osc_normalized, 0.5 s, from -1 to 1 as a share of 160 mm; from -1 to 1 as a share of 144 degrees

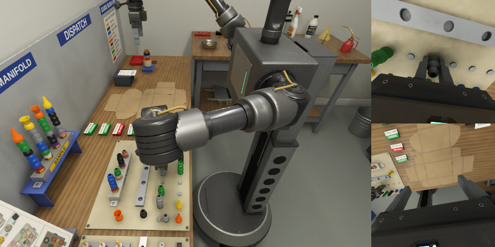R 556 -288 395, 0 0 -100, 0 -100 0, 110. L 437 201 14, 0 0 -100, -5 -100 0, 24. Base. Camera 379 734 726, -4 -76 -65, -100 4 2

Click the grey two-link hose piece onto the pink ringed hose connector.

[0.000, 0.000, 0.000, 0.000, 0.000, 0.000, -1.00, 0.261, -0.102, 0.238, 0.000, 0.000, 0.000, 0.74, 0.000, 0.000, 0.000]
